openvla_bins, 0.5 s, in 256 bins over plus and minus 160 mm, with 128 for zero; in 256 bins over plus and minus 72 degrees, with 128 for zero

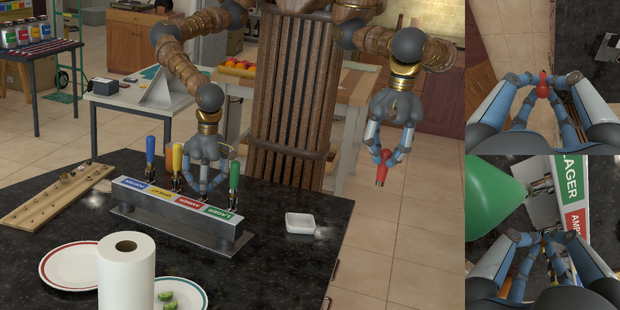R -87 96 1592, -8 91 40, -100 -9 -1, 14, tips 0 -16 177, 17 0 178, -1 17 178, -17 0 179. L 384 5 1324, -8 91 40, -92 9 -38, 22, tips 0 21 178, 21 1 179, 0 -20 178, -21 0 178. Base. Camera 860, 8 -91 -40

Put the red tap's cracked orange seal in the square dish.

128 126 128 120 212 164 0 128 128 128 128 127 128 128 128 128 128 128 128 128 128 128 128 128 128 9 128 128 128 128 128 128 128 128 128 128 128 128 128 128 128
